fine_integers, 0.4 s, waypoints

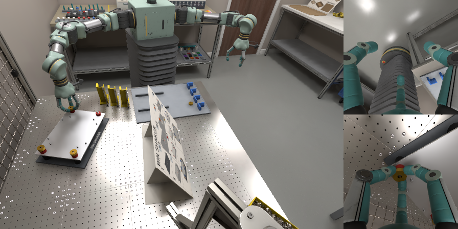R 480 -616 86, 0 0 -100, 100 -5 0, 20, tips 0 -19 146, 14 6 145, -15 13 146. L 487 424 178, 0 1 -100, 97 -23 0, 94, tips 0 55 146, 47 -27 147, -47 -27 147. Base. Camera 1349 -493 767, -64 34 -69, 42 90 6
47988,-61579,8644,-22732,-21658,20,1985,0,-1851,14559,1436,600,14511,-1501,1276,14619,48722,42416,17817,-24597,-19503,-104,9362,0,5528,14646,4728,-2745,14651,-4714,-2730,14666,0,0,0

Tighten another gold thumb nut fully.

47907,-61804,8660,-23105,-21242,38,580,100,456,13258,-1724,577,12713,690,-2090,12169,48728,42340,17849,-24685,-19486,-65,9258,0,5529,14645,4700,-2711,14645,-4681,-2738,14592,-2,1,-3
